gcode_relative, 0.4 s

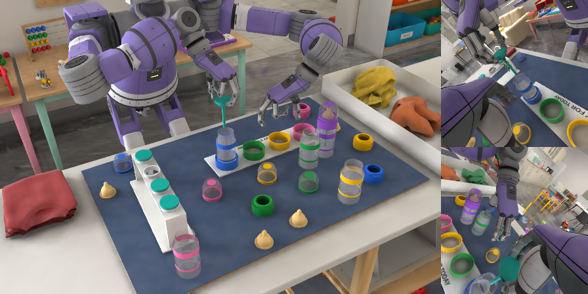R 418 63 243, 0 0 -100, 90 44 0, 39, tips 16 18 124, 24 72 125, 6 71 126, -10 42 56. L 494 200 174, -1 -1 -100, 26 96 -1, 88, tips 15 5 124, 24 -98 125, 6 -98 125, -10 -40 66. Base. Camera 1359 -417 841, -73 36 -58, 47 88 -4

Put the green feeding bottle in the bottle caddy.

T1 G91 G1 X-0.6 Y2.7 Z-0.5 A0.3 B0.2 C-0.3 S24.4
T2 G91 G1 X40.6 Y68.9 Z-19.0 A-0.2 B0.1 C-21.3 S88.3
